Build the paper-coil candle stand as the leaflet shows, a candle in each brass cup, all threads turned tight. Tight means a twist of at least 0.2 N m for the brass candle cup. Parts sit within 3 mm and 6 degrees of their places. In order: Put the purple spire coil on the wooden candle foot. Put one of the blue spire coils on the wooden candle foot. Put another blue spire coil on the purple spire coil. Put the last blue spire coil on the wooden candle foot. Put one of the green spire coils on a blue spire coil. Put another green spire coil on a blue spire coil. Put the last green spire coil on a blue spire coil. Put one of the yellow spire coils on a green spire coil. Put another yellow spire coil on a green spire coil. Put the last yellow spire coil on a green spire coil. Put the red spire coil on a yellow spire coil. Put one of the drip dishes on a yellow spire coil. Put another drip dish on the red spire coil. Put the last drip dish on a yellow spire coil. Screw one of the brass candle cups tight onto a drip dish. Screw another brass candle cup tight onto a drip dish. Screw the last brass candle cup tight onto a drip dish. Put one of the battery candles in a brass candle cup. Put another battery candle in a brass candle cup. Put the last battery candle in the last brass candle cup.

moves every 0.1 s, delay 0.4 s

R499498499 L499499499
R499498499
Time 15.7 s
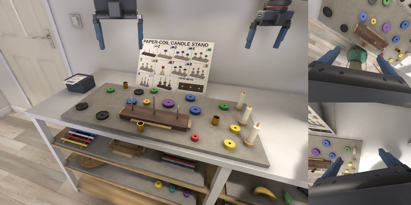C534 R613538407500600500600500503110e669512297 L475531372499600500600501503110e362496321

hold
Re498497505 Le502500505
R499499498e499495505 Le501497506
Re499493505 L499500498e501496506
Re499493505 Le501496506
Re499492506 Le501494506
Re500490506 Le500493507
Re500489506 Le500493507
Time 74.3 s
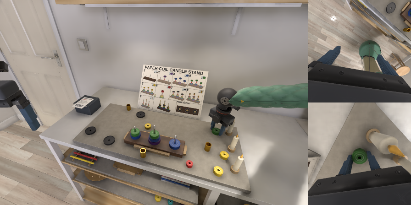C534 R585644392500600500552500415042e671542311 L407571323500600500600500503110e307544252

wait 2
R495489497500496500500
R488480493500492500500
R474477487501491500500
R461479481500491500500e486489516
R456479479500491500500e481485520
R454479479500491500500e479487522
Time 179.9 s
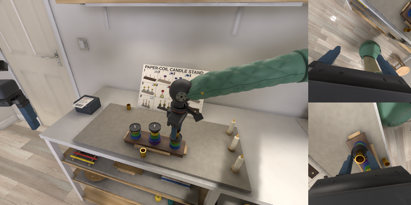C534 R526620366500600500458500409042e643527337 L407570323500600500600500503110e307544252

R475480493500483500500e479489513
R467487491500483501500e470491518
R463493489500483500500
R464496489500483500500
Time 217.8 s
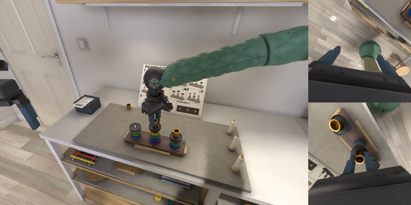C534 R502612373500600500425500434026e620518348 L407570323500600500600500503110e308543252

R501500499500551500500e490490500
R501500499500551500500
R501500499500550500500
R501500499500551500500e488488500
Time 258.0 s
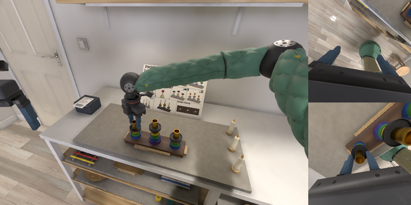C534 R479620381500600500572500431039e601536361 L407570323500600500600500503110e308543252

R501498499500480500500
hold
hold
R501499499500501500461
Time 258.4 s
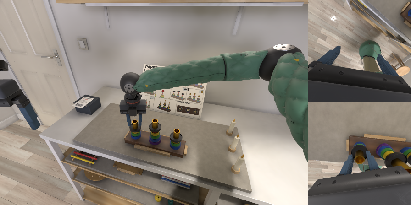C534 R479620381500600500599500510039e601539361 L407570323500600500600500503110e308543252

hold
hold
hold
hold
hold
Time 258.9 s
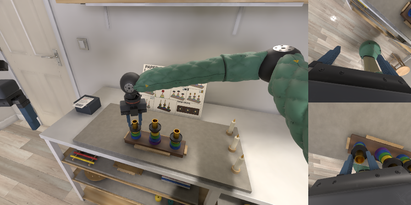C534 R479620381500600500598500519039e602540361 L407570323500600500600500503110e308543252

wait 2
R501499499500522500500e495497501
R501499499500544500500
R501499499500551500500
R501499499500552500500e495497501
R501499499500552500500
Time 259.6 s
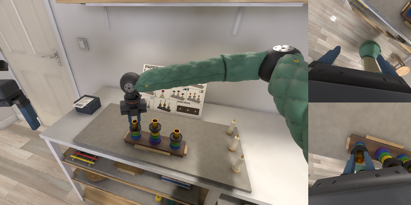C534 R479620381500600500598500519026e602540361 L407570323500600500600500503110e308543252

R501499499500552500500
R501499499500551500500e494495501
R501499499500553500500
R501499499500552500500
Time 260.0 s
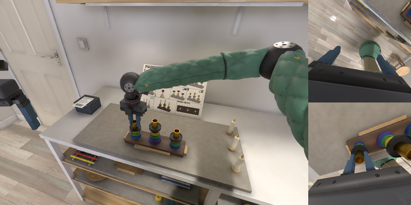C534 R479620381500600500586500450026e601537361 L407570323500600500600500503110e308543252

R501499499500551500500e493496501
R501499499500552500500
R501499499500552500500e491494501
R501499499499552500500
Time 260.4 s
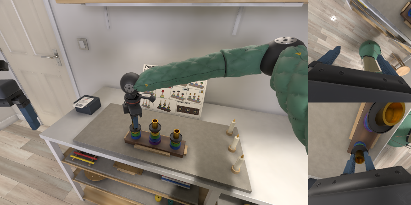C534 R479620381500600500524500403026e600534361 L407570323500600500600500503110e308543252

R501499499499552500500e493493500
R501499499500552500500
R501499499500552500500
R501499500500552500500
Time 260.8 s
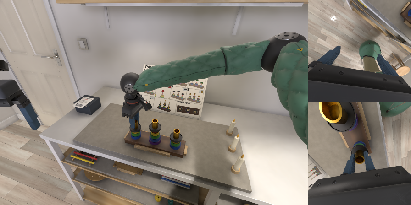C534 R479620381500600500448500415026e599530360 L407570323500600500600500503110e308543252

R501499500500552500500e492492500
R501499500500551500500
R501499500500553500500
R501499500500553500500e490491500
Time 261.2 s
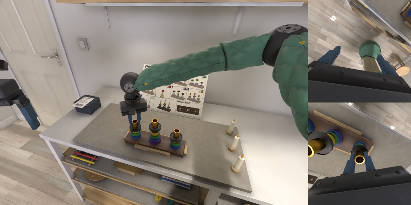C534 R479620381500600500403500477026e598525359 L407570323500600500600500503110e308543252

R501499499500552500500
R501498499500553500500
R501498499500549500500e489489499
R501498499501532500500
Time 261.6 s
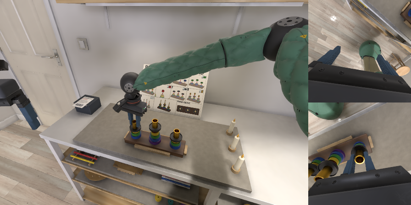C534 R479620381500600500410500544026e596521359 L407570323500600500600500503110e308543252

R501498499500512500500
hold
hold
R501498499500500500516
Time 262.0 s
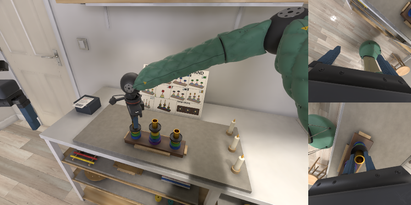C534 R479621381500600500475500597026e593515357 L407570323500600500600500503110e308543252

hold
hold
hold
hold
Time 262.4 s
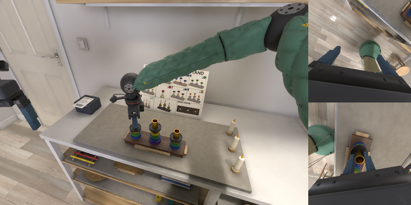C534 R479621381500600500485500599026e592513357 L408570323500600500600500503110e308543252

hold
R501499499500477500500
R501499499500454500500
R502499499500446500500
R501498499501445501500e501518505
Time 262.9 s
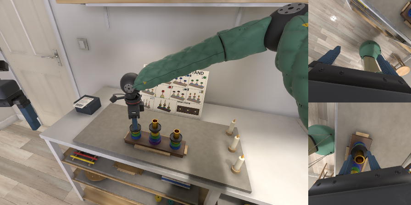C534 R479621381500600500485500599042e592513357 L407570323500600500600500503110e308543252

R501499499501445501500
R501499499500445500500
R501499499500445500500e499517505
R500499499500450500500
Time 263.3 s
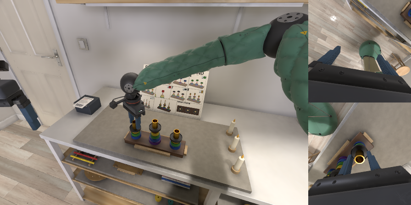C534 R479621381500600500429500571042e595519358 L407570323500600500600500503110e308543252

R501498499501469500500
hold
hold
R501499499500500500460
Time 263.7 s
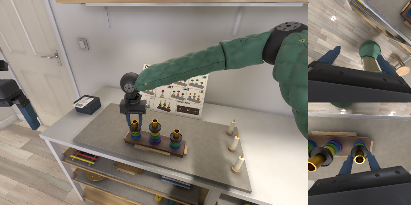C534 R479621381500600500400500495042e597524359 L407570323500600500600500503110e308543252

R501499499500500500460
R501499499500500500460
R501499499500500500490
R501499499500504501490
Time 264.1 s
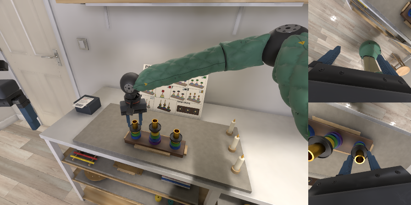C534 R479620381500600500403500478042e598526359 L407570323500600500600500503110e308543252

R501499499500523501490
R501499499500543500500e492493500
R501499499499553501500
R501499499500555500500
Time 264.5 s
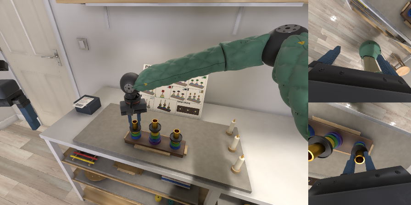C534 R479620381500600500402500478026e597526360 L407570323500600500600500503110e308543252

R501499499500555500500e490490500
R501499500500555500500
R501498499500555500500
R501498499500551500500e491488498
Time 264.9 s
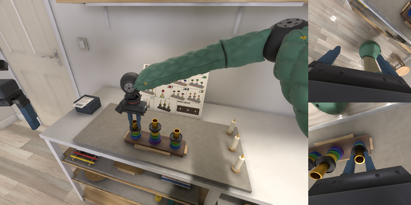C534 R479620381500600500408500540026e596522359 L407570323500600500600500503110e308543252

R501498499500531500500
R501498499500512500500
hold
hold
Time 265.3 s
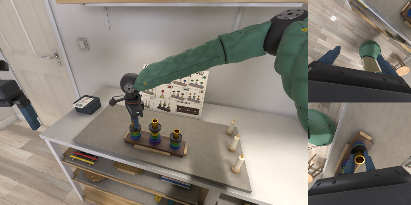C534 R479621381500600500467500594026e594517358 L407570323500600500600500503110e308543252

R501498499500500500516
hold
hold
hold
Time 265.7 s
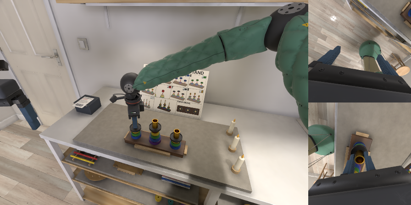C534 R479621381500600500485500599026e593513357 L407570323500600500600500503110e308543252

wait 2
R501499499500477500500
R501498499500454500500
R501499499500446501500
R501499499500444501500e503518505
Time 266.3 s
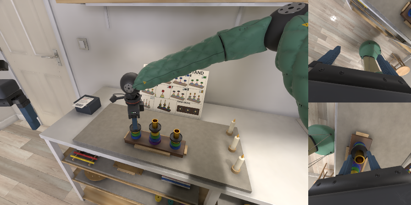C534 R479620381500600500485500599042e592513357 L407570323500600500600500503110e308543252

R501499499501445500500
R501498499501444500500
R501499499500445500500
R501499499500446500500e501514504
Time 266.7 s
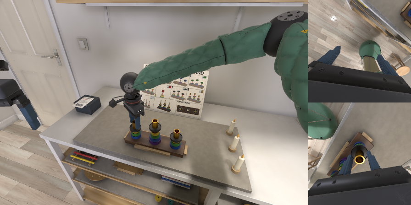C534 R479620381500600500436500576042e595519358 L408570323500600500600500503110e308543252

R501499499500446500500
R501498499500445501500
R501499499500445501500e499515504
R501499499501446500500
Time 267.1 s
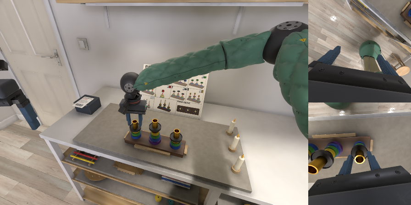C534 R479620381500600500400500503042e597525359 L407570323500600500600500503110e308543252

R500498499501445500500
R501499499500445500500e499513503
R501499499500445500500
R501498499500444500500
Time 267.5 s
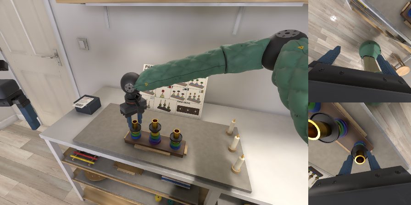C534 R479621381500600499430499428042e599529360 L407570323500600500600500503110e308543252

R501499499500445500500e497511503
R501499499500445500500
R501498499500444501500e499510502
R501499499500445501500
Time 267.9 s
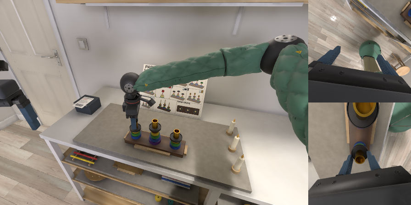C534 R479620381500600500506500400042e600533361 L407570323500600500600500503110e308543252

R501499499500445500500
R501499499500446500500e498508502
R501498499501445500500
R501498499501445500500
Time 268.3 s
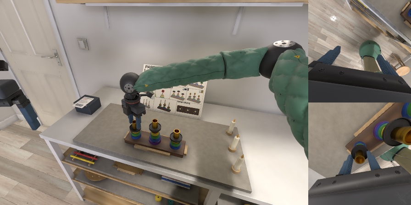C534 R479620381500600500579500438042e601536361 L407570323500600500600500503110e308543252

R501499499500445500500e498508502
R501499499500445500500
R501498499500444500500
R501499499500449500500
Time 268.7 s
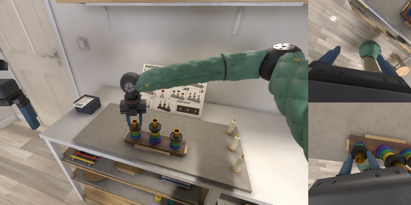C534 R479620381500600500599500517042e601539361 L407570323500600500600500503110e308543252

R501499499500468500500e496505502
R501499499501489500500
hold
R501498499500500500460
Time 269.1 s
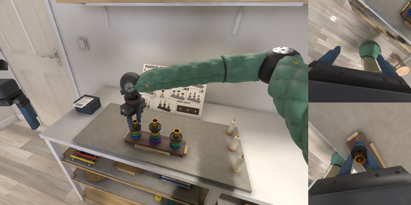C534 R479620381500600500554500584042e602542361 L407570323500600500600500503110e308543252

R501498499500500500460
R501499499500500500460
R501499499500501500473
hold
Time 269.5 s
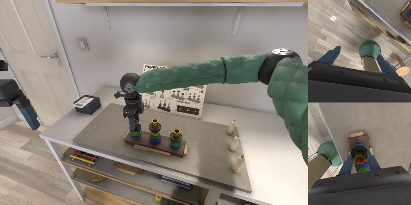C534 R479621381500600501528500596042e602542361 L407570323500600500600500503110e308543252

hold
R501499499500500500500
hold
hold
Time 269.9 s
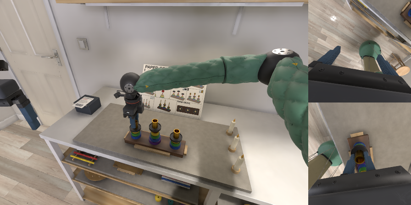C534 R479620381500600500528500596026e602542362 L407570323500600500600500503110e308543252

R501499499500523500500
R501499499500546500500
R501499499500554500500e496497501
R501499500500556501500
R501499499500557500500
R501499499500555500500e495497501
R501499499500555500500
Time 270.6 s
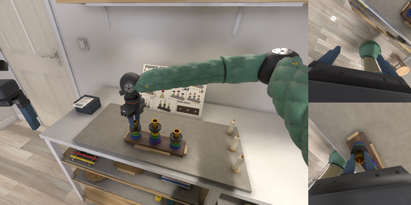C534 R479620381500600500566500575027e602542362 L407570323500600500600500503110e308543252

R501499499500555500500e495496501
R501498499500555500500
R501498499500555500500
R501499499500557500500e494495501
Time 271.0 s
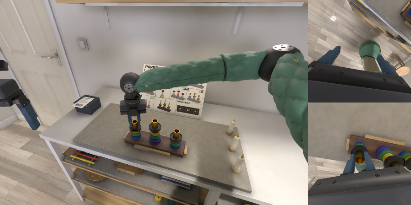C534 R479620381500600500600500501026e601539361 L407570323500600500600500503110e308543252

R501499499500555500500
R501498499500555500500
R501498499500557500500e495493500
R501498499500555500500
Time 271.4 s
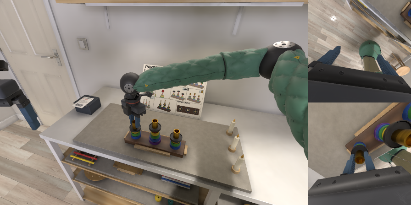C534 R479621381500600500567500426027e601537361 L407570323500600500600500503110e308543252

R501498499500555500500
R501498499500556500500e493495501
R501498499499556500500
R501498499500556500500e492491500
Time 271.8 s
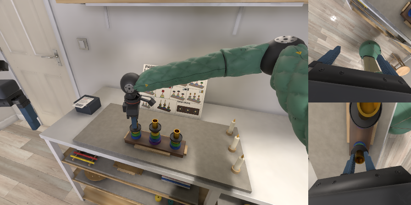C534 R479621381499600500491500400026e600533361 L407570323500600500600500503110e308543252

R501498500500555500500
R501498499500556500500
R501498499500557500500e493492500
R501499499500556500500
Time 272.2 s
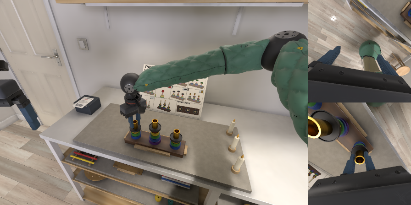C534 R479621381500600500420499440027e599530360 L407570323500600500600500503110e308543252

R501499499500556501500
R501499500500556500500e492489499
R501499499499556500500
R501498499500556500500
